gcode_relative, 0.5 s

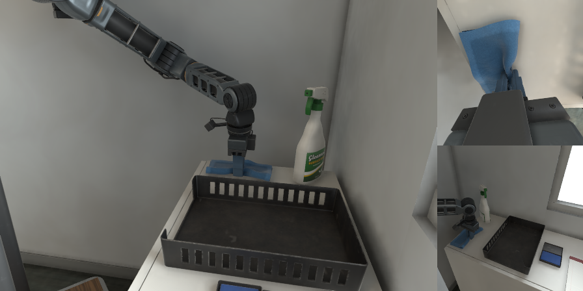R 694 -295 16, 9 7 -99, -72 -68 -12, 12. Camera 167 -933 410, 54 76 -36, 82 -57 2

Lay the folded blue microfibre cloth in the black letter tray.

G91 G1 X2.5 Y2.7 Z0.6 A0.0 B0.4 C0.0 S6.2
